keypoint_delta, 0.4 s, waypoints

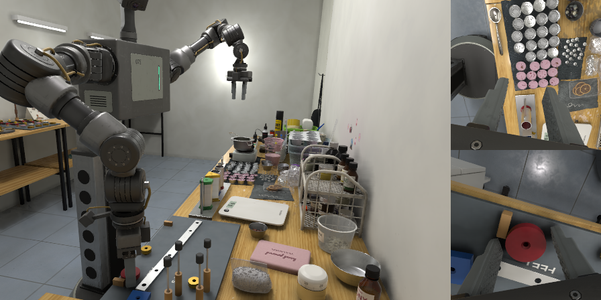R -198 436 593, 0 100 0, -31 0 95, 56. L 66 91 1443, 0 100 0, 87 0 -49, 40. Base. Camera 461, 1 24 97, 100 -4 0

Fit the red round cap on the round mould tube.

R500500500492499524508499476 L500500500 B500500500
